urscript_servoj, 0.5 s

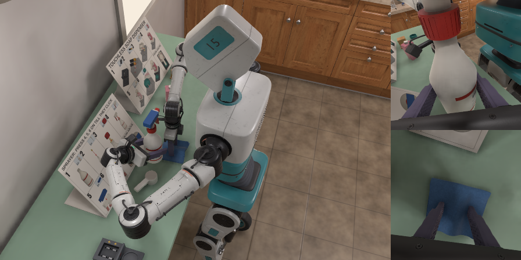R joints 83 15 -103 118 -103 80 95, 296 -11 16, 0 0 -100, 18 -98 0, 53. L joints 81 68 -93 116 -39 61 -83, 316 103 160, -30 -80 -52, -94 35 0, 73. Torso joints 403. Base. Camera -166 994 1457, 22 -61 -76, -93 -37 3
servoj([1.4555, 0.2639, -1.7899, 2.0650, -1.7952, 1.4032, 1.6504]) # right
rq_move(149) # right
servoj([1.4077, 1.1804, -1.6248, 2.0235, -0.6834, 1.0665, -1.4418]) # left
rq_move(109) # left
set_torso([0.403])
set_base([0.000, 0.000, 0.0000])

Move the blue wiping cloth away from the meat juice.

servoj([1.4692, 0.2688, -1.7745, 2.0761, -1.7763, 1.4146, 1.6517]) # right
rq_move(134) # right
servoj([1.4093, 1.1821, -1.6239, 2.0251, -0.6830, 1.0674, -1.4407]) # left
rq_move(129) # left
set_base([0.000, 0.000, 0.0002])
